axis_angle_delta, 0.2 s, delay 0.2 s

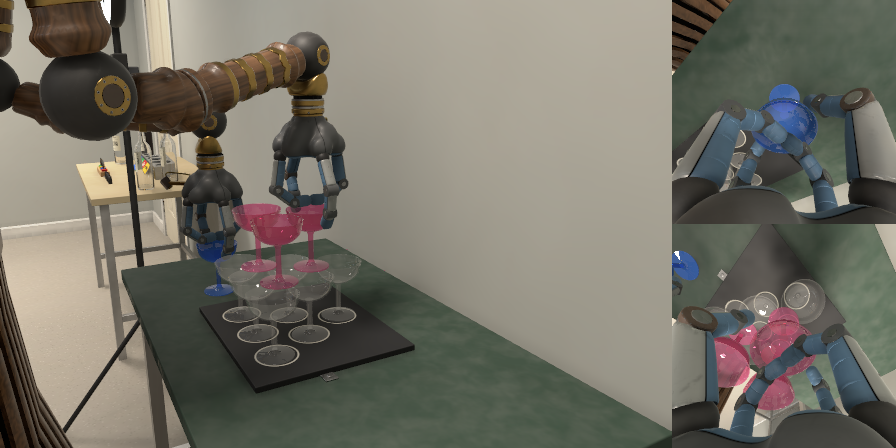R 504 -43 237, 0 0 -100, 0 -100 0, 115, tips 0 -67 179, 8 0 149, 0 67 179, -8 0 148. L 391 232 112, 0 0 -100, -13 99 0, 82, tips 0 50 178, 8 0 148, 0 -51 180, -8 0 149. Base. Camera 78 -973 486, 44 86 -26, 89 -46 -1

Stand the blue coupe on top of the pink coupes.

right position: 0.0 0.0 3.8; gripper: 11.4; thumb: 0.0 0.0 0.0; index: -0.8 0.0 -0.7; middle: 0.0 0.0 0.0; ring: 0.6 0.0 -0.6
left position: 0.0 0.0 3.8; gripper: 6.7; thumb: 0.0 -1.0 -0.3; index: -0.7 0.0 -0.6; middle: 0.0 1.3 -0.3; ring: 0.8 0.0 -0.6
base: 0.0 0.0 0.0
